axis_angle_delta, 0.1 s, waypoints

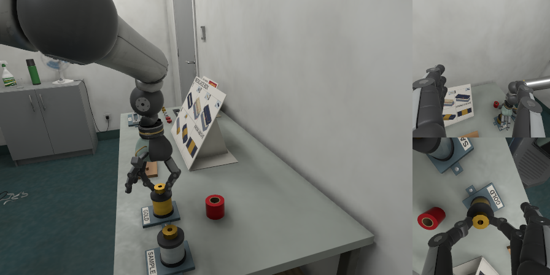R 458 -341 95, 0 0 -100, -54 84 0, 24, tips 0 -23 144, 23 78 145, 0 19 146, -23 82 144. L 516 -43 613, 59 -79 -15, -80 -60 2, 126, tips 0 76 145, 23 -74 147, 0 -74 147, -23 -74 147. Base. Camera 131 -853 476, 65 65 -39, 69 -72 -5

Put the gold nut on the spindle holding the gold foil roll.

right position: 0.1 0.0 0.0; rotation: -0.01 0.01 -1.00 14.5; gripper: 1.0; thumb: 0.0 1.0 -0.3; index: 0.0 0.0 0.0; middle: 0.0 -1.7 -0.6; ring: 0.0 0.0 0.0
left position: 0.0 0.0 0.0; rotation: -0.92 -0.37 0.15 0.1
base: 0.0 0.0 0.0
